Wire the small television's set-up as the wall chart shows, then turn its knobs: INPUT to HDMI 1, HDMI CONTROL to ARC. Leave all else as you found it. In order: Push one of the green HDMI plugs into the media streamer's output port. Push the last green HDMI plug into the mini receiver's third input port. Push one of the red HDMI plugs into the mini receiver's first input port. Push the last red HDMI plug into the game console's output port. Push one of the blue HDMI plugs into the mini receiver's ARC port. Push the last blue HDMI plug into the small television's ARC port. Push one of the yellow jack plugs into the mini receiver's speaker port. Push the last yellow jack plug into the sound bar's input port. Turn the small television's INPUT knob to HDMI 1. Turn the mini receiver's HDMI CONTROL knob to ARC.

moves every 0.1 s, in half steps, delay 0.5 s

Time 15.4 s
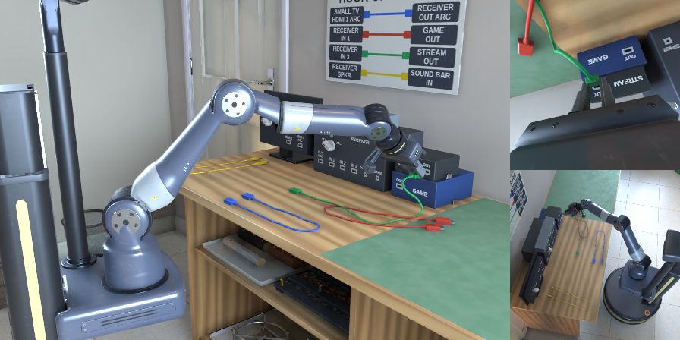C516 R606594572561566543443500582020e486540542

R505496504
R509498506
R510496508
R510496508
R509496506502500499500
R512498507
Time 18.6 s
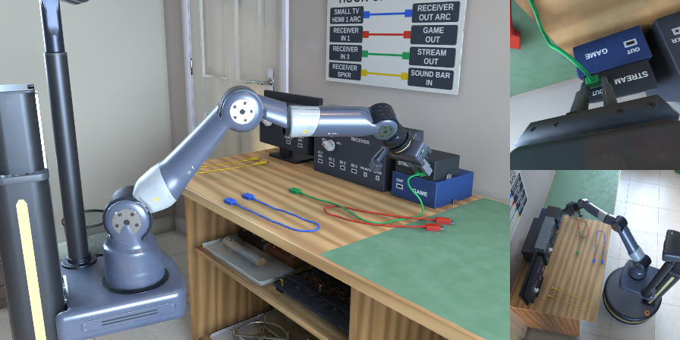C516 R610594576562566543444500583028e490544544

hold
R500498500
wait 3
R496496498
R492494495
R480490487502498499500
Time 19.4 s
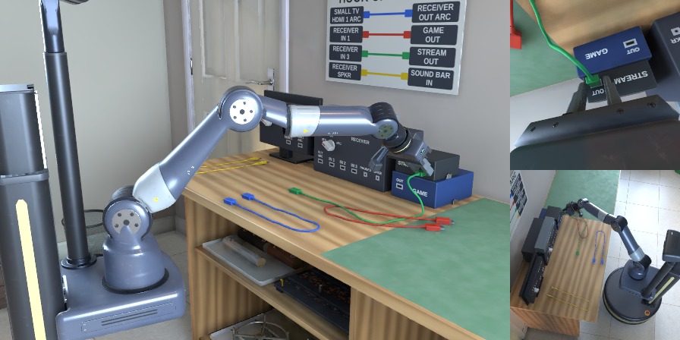C516 R611594576562566542444500583033e490544544

R466486481502494499500
R456486483500486500500
R450490492500478500503
R443498508500470500500
R441504519498464501500
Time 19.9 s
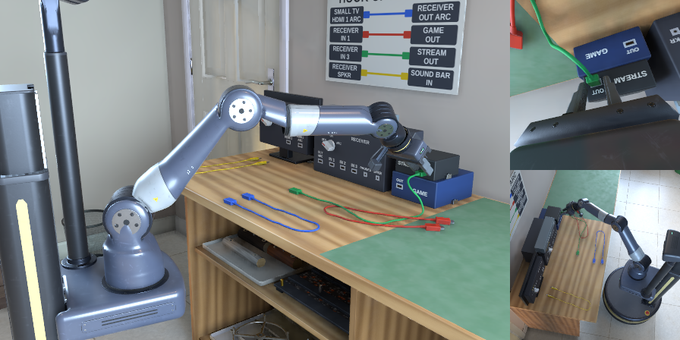C516 R610593575562566543443500582033e490544544

R441508527499462503500
R440510529501462502500
R440510529500460500500
R440510529500460500500
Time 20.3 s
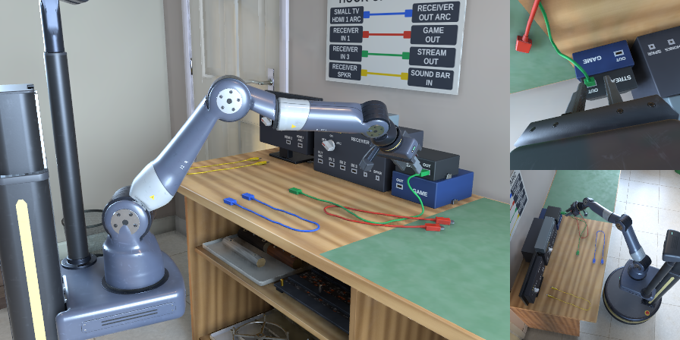C516 R600591573556566551433500574036e484538540

R440510529500462500500
R442510528500462500500
R442510528500462500500
R440512529500462500500
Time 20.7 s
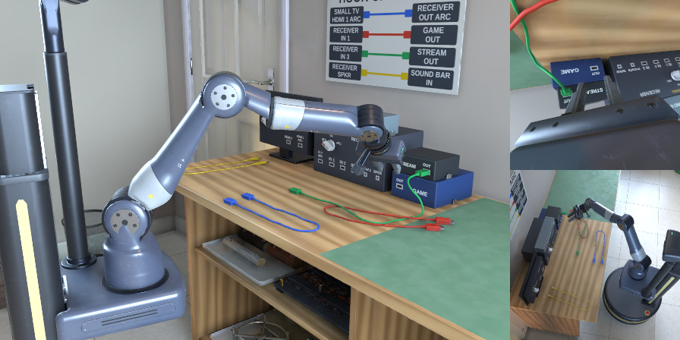C516 R587593579539566564415499552036e481535539

R441510527500462500500
R441510527498462501500
R439512528498462501500
R440510529500462500500
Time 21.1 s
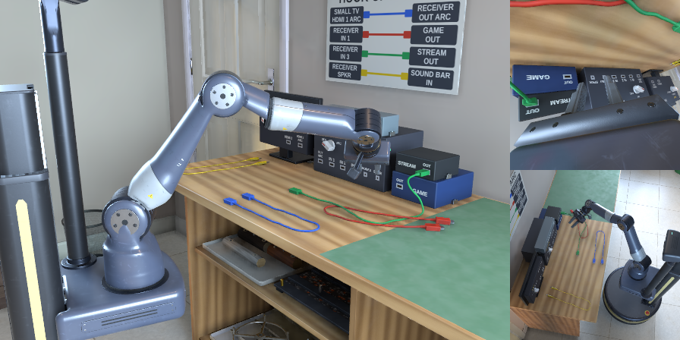C516 R574596585519566572403500525036e481535540

R441510527501462502500
R441510527500462500500
R441510527500460500500
R442510528500462500500
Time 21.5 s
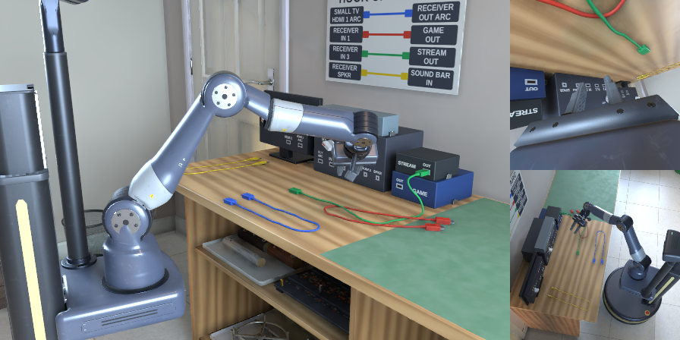C516 R561598592497567574400500496036e481535542

R444510527500462500500
R443510525500462500500
R450508523500468500500
R462506515500476500500
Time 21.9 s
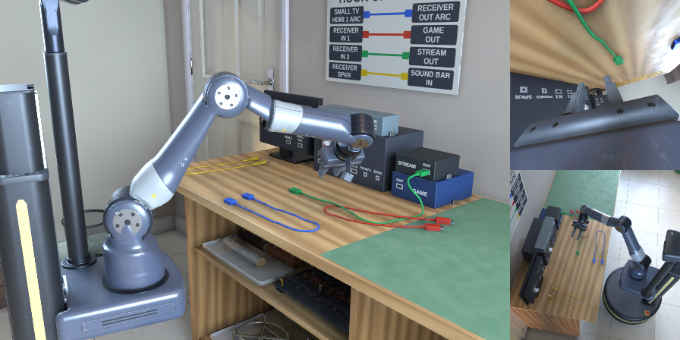C516 R548601598476567571405500468036e482536545

R477502508500486500500
R488500503500494500500
hold
hold
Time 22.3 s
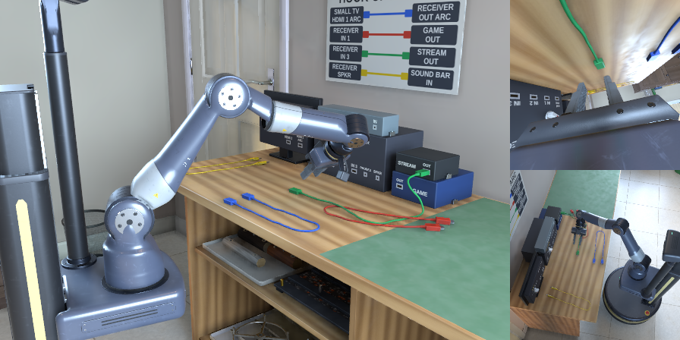C516 R536604604457567561418500442036e482537550

hold
hold
hold
R497506502
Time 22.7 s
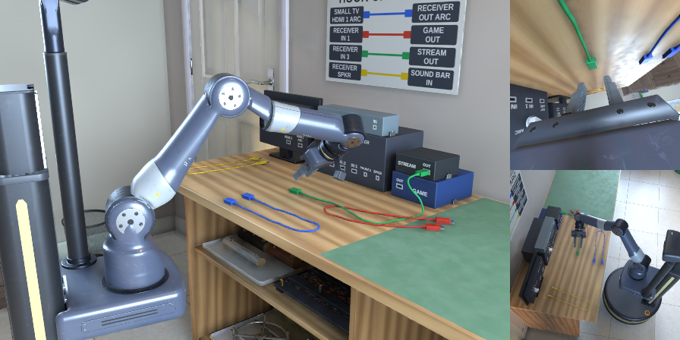C516 R531604606452567556424500435036e482537553

R491516508500502500500
R485530517
R481542522500504500500
R483544518
R489534512
R494520506
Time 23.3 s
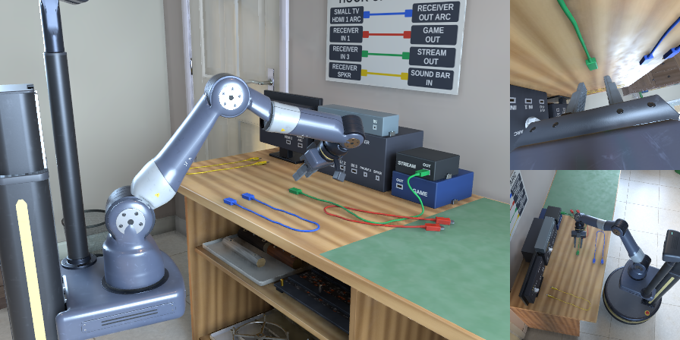C516 R531606606452567557424500435036e482538553

R497510502
R497504499
hold
hold
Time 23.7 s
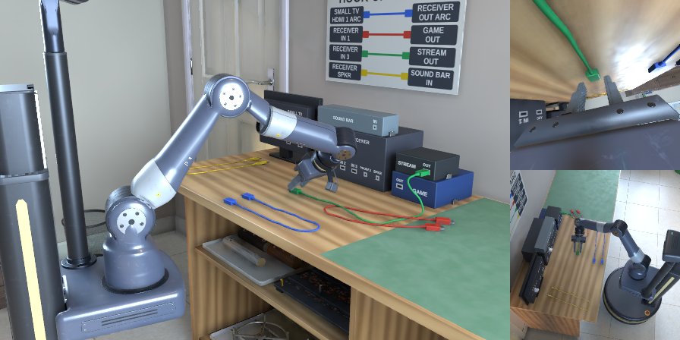C516 R528614611453567558423500436036e482538555

R499498498500500500464
hold
hold
hold
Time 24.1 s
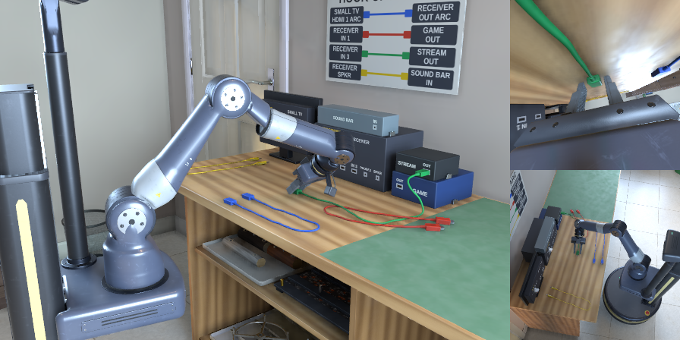C516 R527617611453567558423500437036e482539556

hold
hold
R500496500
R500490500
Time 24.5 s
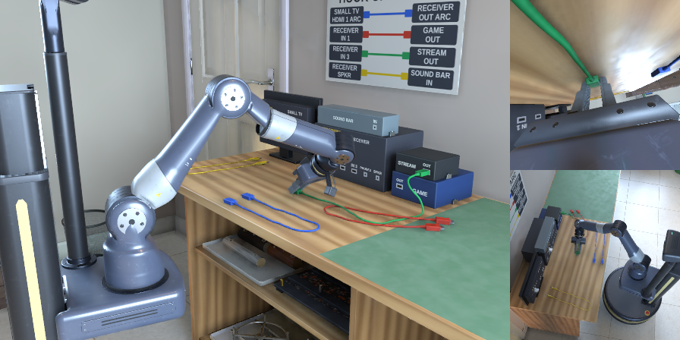C516 R527617611453567557423500437021e482539556

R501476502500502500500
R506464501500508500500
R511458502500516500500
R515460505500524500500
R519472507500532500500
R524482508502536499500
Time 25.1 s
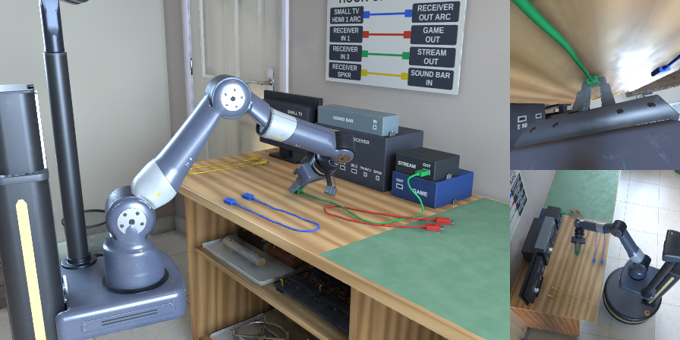C516 R527616611453567557423500437020e482539556

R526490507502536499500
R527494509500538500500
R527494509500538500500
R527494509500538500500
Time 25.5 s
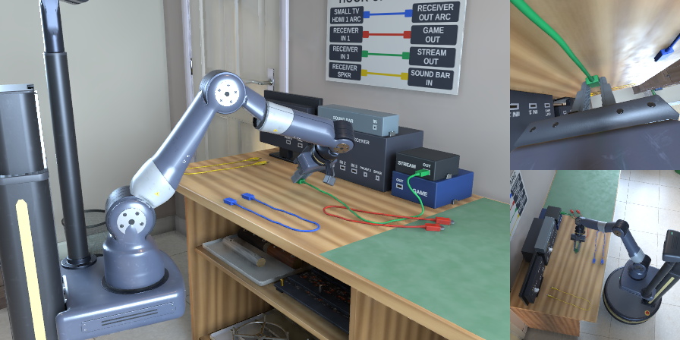C516 R530608612459567562416500446021e479535554

R526494507500536500500
R526494507500536500500
R527494509500538500500
R527494509499538498500
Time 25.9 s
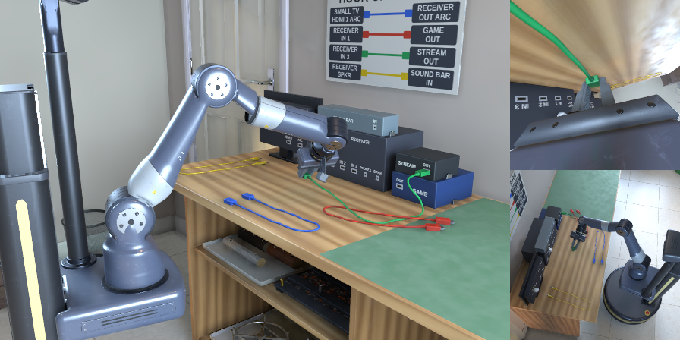C516 R536605614478567571404500471020e474531552

R527492509499538498500
R526494507500536500500
R526494507502536499500
R526494507502536499500
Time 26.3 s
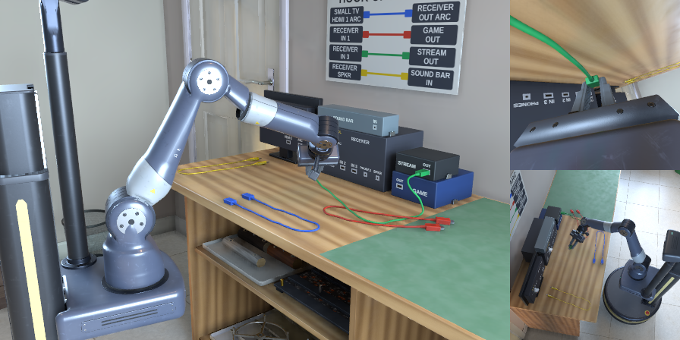C516 R542605616499567574400499499020e469528551

R527494509500538500500
R528494506500538500500
R528494506500536500500
R528494506500536500500
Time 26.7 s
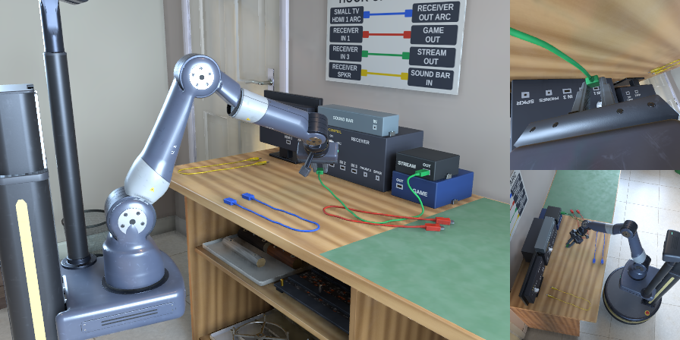C516 R548604618520567571404499528020e465526552

R526498507500538500500
R526500507500536500500
R531510511500532500500
R530520514500524500500
